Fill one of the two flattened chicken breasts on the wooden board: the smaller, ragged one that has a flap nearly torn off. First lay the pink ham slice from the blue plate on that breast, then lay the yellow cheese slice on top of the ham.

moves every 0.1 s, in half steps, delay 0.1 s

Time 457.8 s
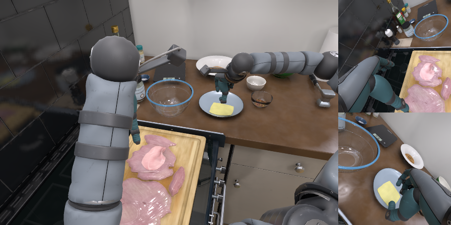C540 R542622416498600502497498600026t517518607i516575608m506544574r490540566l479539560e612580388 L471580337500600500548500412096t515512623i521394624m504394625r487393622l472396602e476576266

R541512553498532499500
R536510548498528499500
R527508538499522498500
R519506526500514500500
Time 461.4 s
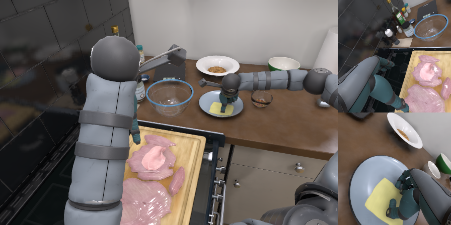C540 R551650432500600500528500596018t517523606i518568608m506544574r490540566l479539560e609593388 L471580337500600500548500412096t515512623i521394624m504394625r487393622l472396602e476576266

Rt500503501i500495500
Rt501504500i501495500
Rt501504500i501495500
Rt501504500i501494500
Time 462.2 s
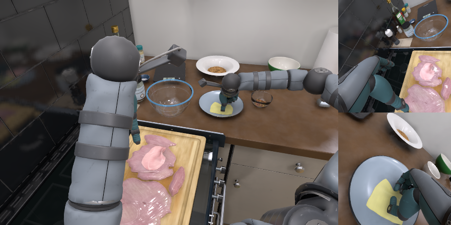C540 R551649432500600501528499596005t517531606i518557609m506544574r490540566l479539560e609592388 L471580337500600500548500412096t515512623i521394624m504394625r487393622l472396602e476576266

Rt500504500i501494499
R503502497t500504501i501494499
Rt500504501i501495499
Ri501494498
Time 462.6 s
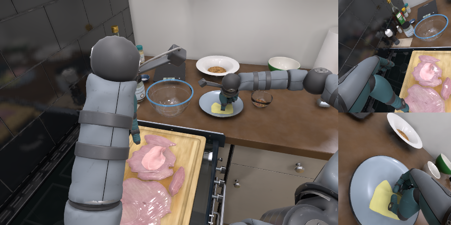C540 R551649432500600501528499596000t517534606i519553609m506544574r490540566l479539560e609592388 L471580337500600500548500412096t515512623i521394624m504394625r487393622l472396602e476576266

Rt500501499i500497498
Rt501504498i501495497m500500498r500500498l500500498
Ri501495497m500500497r500500497
Rm500500497l501500497
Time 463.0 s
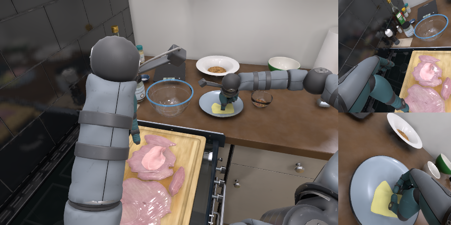C540 R551649432500600501528499596000t517535606i519551608m506544573r490540565l479539559e609592388 L471580337500600500548500412096t515512623i521394624m504394625r487393622l472396602e476576266

R504502499m500500497r500500497
Rm500500497r500500497l501501497
Rm500500497
R504492499m500500497r500500497l500500498
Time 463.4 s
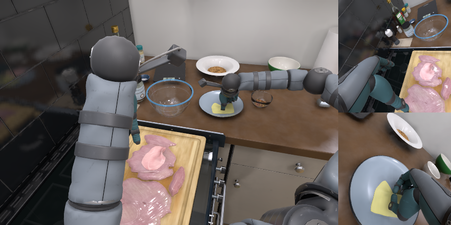C540 R551649432500600500528499596000t518535606i520551608m506544569r490540561l479540555e609592388 L471580337500600500548500412096t515512623i521394624m504394625r487393622l472396602e476576266

R504480499m500500497l500500498
R504460499m500500497r500501498
R503438497m500501498l500501499
R500420492l500501499
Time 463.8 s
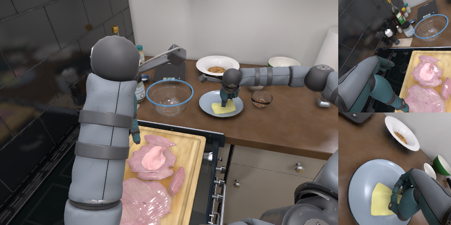C540 R551643432500600500528500596000t518535606i520551608m507544565r491541559l479540553e610590388 L471580337500600500548500412096t515512623i521394624m504394625r487393622l472396602e476576266

R496408485r499501499
R490416470500494500500
R483442453500480500500r499501499
R474464437498470501500
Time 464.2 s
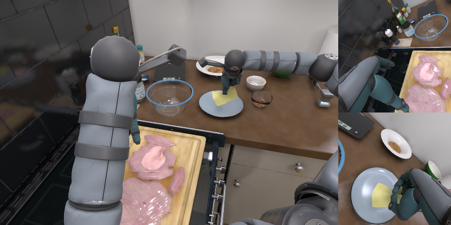C540 R549625427500600501524499597000t518535606i520551608m506545565r490542558l479541552e610581388 L471580337500600500548500412096t515512623i521394624m504394625r487393622l472396602e476576266

R466478420498466501500
R461484409500464500500t500505498
R458486408500464500500
R456490408498464501500
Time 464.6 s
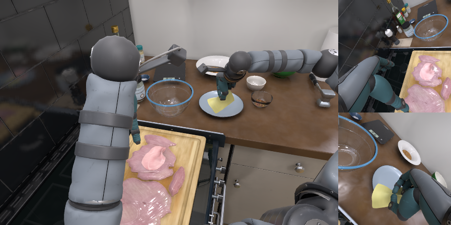C540 R540620409500600501498499600000t518535606i519551608m506545565r490542557l479541552e609577387 L471580337500600500548500412096t515512623i521394624m504394625r487393622l472396602e476576266

R453494411498464501500
R448496415500462500500
R444498418500462500500
R443502420498464501500
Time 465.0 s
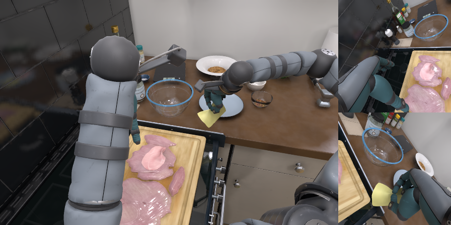C540 R528619390501600501469499595000t518535606i519551608m506545565r490542557l479541552e602576385 L471580337500600500548500412096t515512623i521394624m504394625r487393622l472396602e476576266

R439506421498464501500
R436508426498464501500
R434510427501464502500e445516472
R432512427501464502500
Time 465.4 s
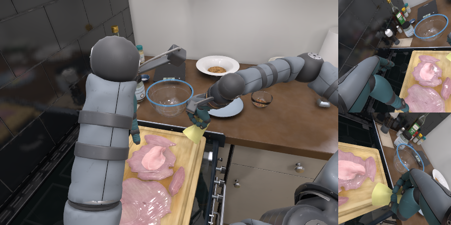C540 R513620373501600500444500583000t518535606i519551608m506545565r490542557l479541552e591576380 L471580337500600500548500412096t515512623i521394624m504394625r487393622l472396602e476576266

R429514430498464501500
R430516434498464501500
R436516439501466502500
R445514449501472502500
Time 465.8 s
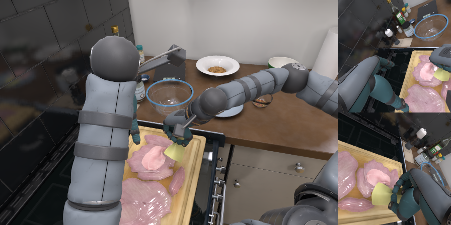C540 R497624358501600500423501564000t518535606i519551608m507545565r490542557l479541552e579579372 L471580337500600500548500412096t515512623i521394624m504394625r487393622l472396602e476576266

R456510460501478502500
R474506474501486502500
R493502489
hold
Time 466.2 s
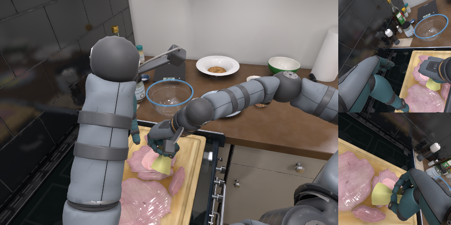C540 R488626350501600500415501552000t518535606i519551608m506545565r490542557l479541552e571581365 L471580337500600500548500412096t515512623i521394624m504394625r487393622l472396602e476576267

R504498501499500502500
hold
hold
hold
R500514500
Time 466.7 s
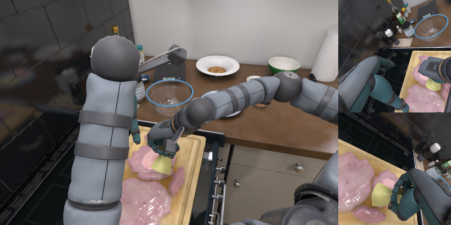C540 R488626350500600500415500552000t518535606i519551608m506545565r490542557l479541552e571581365 L471580337500600500548500412096t515512623i521394624m504394625r487393622l472396602e476576267

R499528504
R494534510
R492532517502500501500
R487528522503498503500
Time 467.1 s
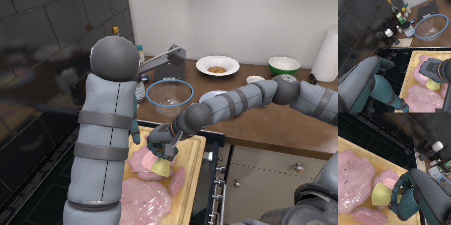C540 R487631351500600500415500552000t518535606i519551608m506545565r490542557l479541552e571584365 L471580337500600500548500412096t515512623i521394624m504394625r487393622l472396602e476576266

R487526526504498505500
R487524526504500505500
R485524527
R484526525501500504500
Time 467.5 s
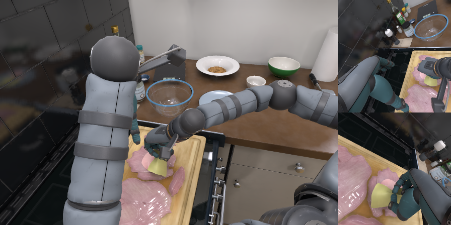C540 R483638357497600502414497552000t518535606i519551608m506545565r490542557l479541552e570587365 L471580337500600500548500412096t515512623i521394624m504394625r487393622l472396602e476576266

R487526522502500506500
R489522522504500505500
R493518519503500503500
R494514514501500504500
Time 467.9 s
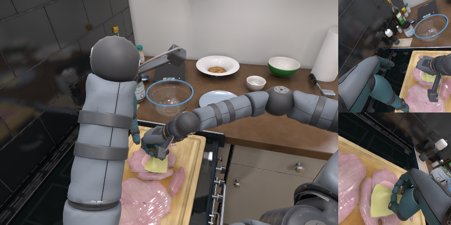C540 R479644363495600503415494552000t518535606i519551609m506545565r490542557l479541552e569591363 L471580337500600500548500412096t515512623i521394624m504394625r487393622l472396602e476576266

R496512509501500504500
R501506504
hold
hold
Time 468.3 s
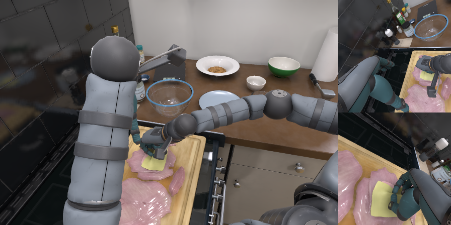C540 R477646365493600504415492551000t518535606i519551609m506545565r490542557l479541552e569593363 L471580337500600500548500412096t515512623i521394624m504394625r487393622l472396602e476576266

R504498499
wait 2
Rt500502499i500499498m500499502r500500502l500500501
Rt500498500i499507499m500499505l501498503
Rt500495500i499512499r500500505l500499504
Ri499512500m500498505r500499503
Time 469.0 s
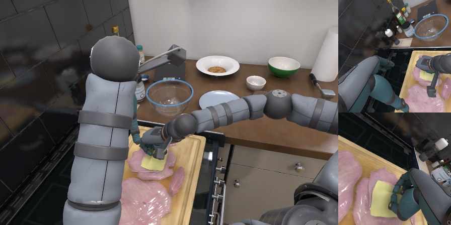C540 R477646366493600504415491551000t518535606i519555607m507544568r490542559l479540554e569593363 L471580337500600500548500412096t515512623i521394624m504394625r487393622l472396602e476576266

Ri499507500m500499504r500500502l500500502
Rm500500504r500500502l500500502
Rr500500502
Rr500500502l501500502
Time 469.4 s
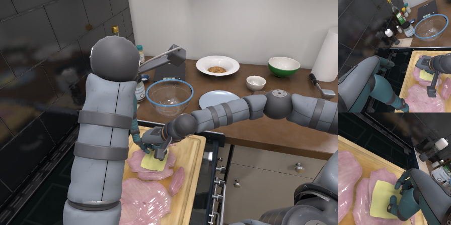C540 R477646365493600504415491551008t518531606i518564607m507543573r490541563l478539557e569593363 L471580337500600500548500412096t515512623i521394624m504394625r487393622l472396602e476576266

Rr500500502
hold
Rr500499501l500500501
hold
R504496499t499496500i499503500r500499501
R504482499t499491500i499508500
R504464499t498487501i498513500
R510448497t497485507i498516507
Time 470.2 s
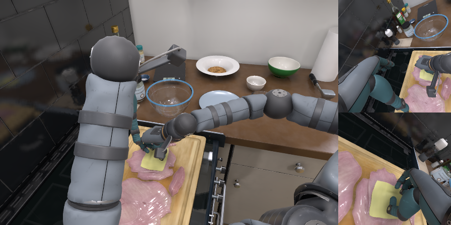C540 R477645366493600504415491551014t517527606i517567608m507543574r490540566l478539560e569592363 L471580337500600500548500412096t515512623i521394624m504394625r487393622l472396602e476576266

R517436495t498485514i499517516
R529432492t499483516i499514516e513470517
R539432489t502481511i500516509e518472522
R548438487t501483504i500516501
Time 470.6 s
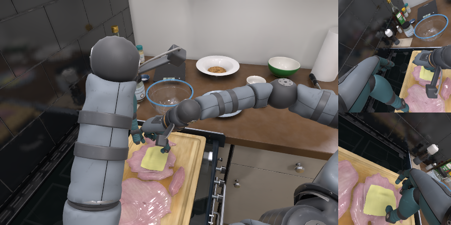C540 R480632365492600504415491551044t515507620i515590623m507543574r490540566l478539560e571585366 L471580337500600500548500412096t515512623i521394624m504394625r487393622l472396602e476576266

R555444483t500489499
R559450482t499493498
R564454483e535454522
R564458483e536454519
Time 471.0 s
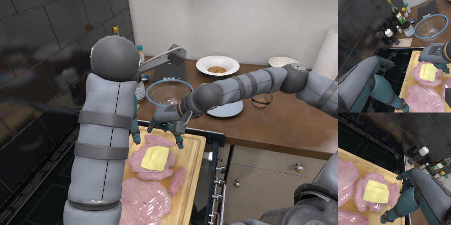C540 R491619361492600505415491551069t516490624i515606624m507543574r490540566l478539560e579578373 L471580337500600500548500412096t515512623i521394624m504394625r487393622l472396602e476576267

R560462484e533466516
R550468484e526478512
R539476489
R523488494
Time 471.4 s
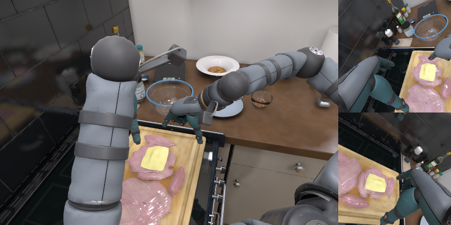C540 R503610358492600505415491551072t515488623i515606624m507543574r490540566l478539560e588570377 L471580337500600500548500412096t515512623i521394624m504394625r487393622l472396602e476576266

hold
hold
hold
hold
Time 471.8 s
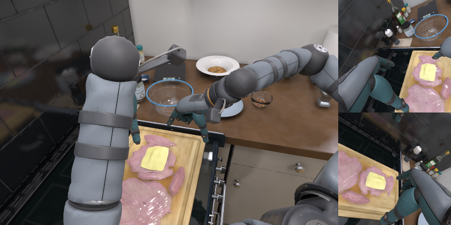C540 R506609357492600504415491551072t515488623i515606624m507543574r490540566l478539560e589569377 L471580337500600500548500412096t515512623i521394624m504394625r487393622l472396602e476576266

hold
hold
hold
hold
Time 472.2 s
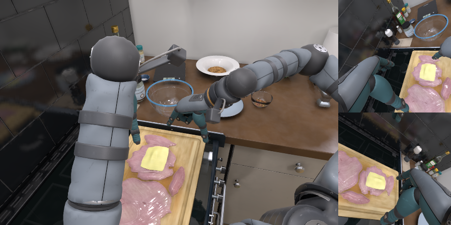C540 R506609357493600504415491551072t515488623i515606624m507543574r490540566l478539560e589569377 L471580337500600500548500412096t515512623i521394624m504394625r487393622l472396602e476576266

hold
hold
R504498499
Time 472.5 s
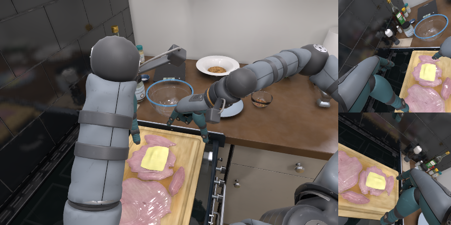C540 R506609357493600504415491551072t515488623i515606624m507543574r490540566l478539560e589569377 L471580337500600500548500412096t515512623i521394624m504394625r487393622l472396602e476576266

done
